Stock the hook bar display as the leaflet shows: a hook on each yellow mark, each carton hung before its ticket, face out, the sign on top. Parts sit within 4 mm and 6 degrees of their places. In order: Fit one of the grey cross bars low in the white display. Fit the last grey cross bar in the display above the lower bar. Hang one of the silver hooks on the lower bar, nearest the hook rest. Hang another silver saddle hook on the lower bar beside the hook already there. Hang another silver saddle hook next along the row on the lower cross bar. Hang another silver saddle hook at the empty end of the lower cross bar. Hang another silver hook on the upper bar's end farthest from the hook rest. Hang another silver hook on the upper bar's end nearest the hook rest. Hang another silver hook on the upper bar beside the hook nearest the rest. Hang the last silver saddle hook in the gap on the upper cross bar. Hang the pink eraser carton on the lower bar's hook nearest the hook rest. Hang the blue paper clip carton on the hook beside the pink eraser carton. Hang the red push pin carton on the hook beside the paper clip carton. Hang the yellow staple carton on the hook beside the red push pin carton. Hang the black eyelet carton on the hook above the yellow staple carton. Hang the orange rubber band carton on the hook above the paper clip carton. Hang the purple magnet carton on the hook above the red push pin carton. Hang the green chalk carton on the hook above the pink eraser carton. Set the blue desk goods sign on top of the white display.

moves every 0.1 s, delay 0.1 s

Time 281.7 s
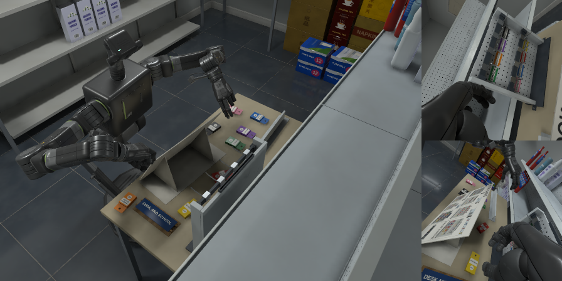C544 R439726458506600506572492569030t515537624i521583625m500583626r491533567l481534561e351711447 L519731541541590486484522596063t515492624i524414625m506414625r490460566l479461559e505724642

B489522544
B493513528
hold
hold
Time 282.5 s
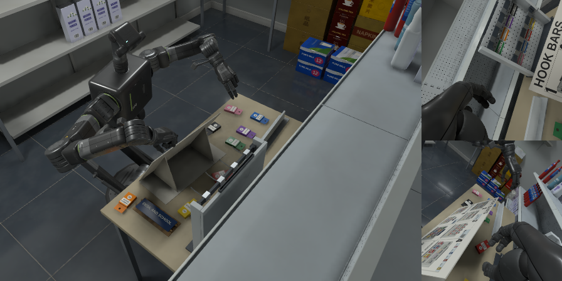C544 R454727475505600507562491578030t515537624i521583625m500583626r491533567l481534561e370711453 L523731568543590492472522593063t515492624i524414625m506414625r490460566l479461559e496724667

hold
hold
L502509509502503502500
L505520520504506505500
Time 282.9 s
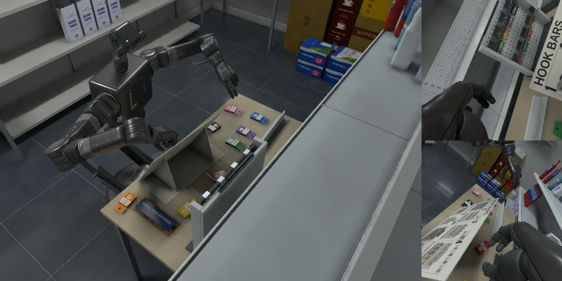C544 R455726476505600507562492578030t515537624i521583625m500583626r491533567l481534561e370711454 L523731569543590492472522593063t515492624i524414625m506414625r490460566l479461559e496724667

L508531531506509509500
L509535536507512511500
L509538539507513512500
L509538540506513512500
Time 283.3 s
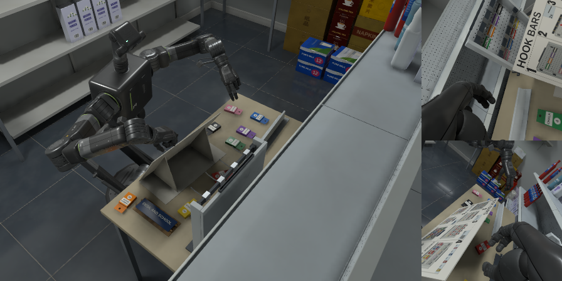C544 R455726476505600507562492578030t515537624i521583625m500583626r491533567l481534561e370711454 L526742579533594494481512597063t515492624i524414625m506414625r490460566l479461559e492729675

L508538540506513513500
L507537540505513513500
L506538540505514513500
L506539540505514513500
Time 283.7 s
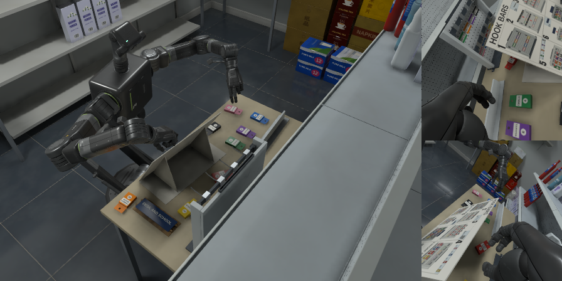C544 R455726476505600507562492578030t515537624i521583625m500583626r491533567l481534561e370711454 L528757594515599498497503600063t515492624i524414625m506414625r490460566l479461559e487735683

L506539539505514513500
L506538538505514513500e500508499
L506539537504514513500e503508495
L507540537504514513500
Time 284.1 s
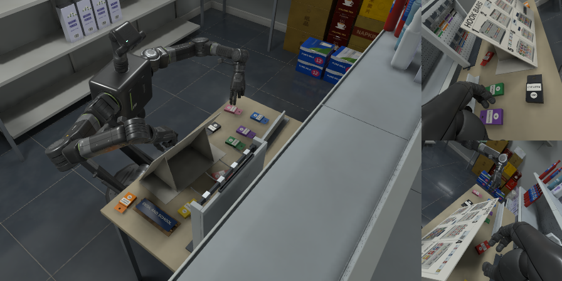C544 R455726476505600507562492578030t515537624i521583625m500583626r491533567l481534561e370711454 L530773610497600503516498599063t515492624i524414625m506414625r490460566l479461559e486740685

L507540536503514512500
L507539534503514511500
L505534528502513509500
L504527521501510507500
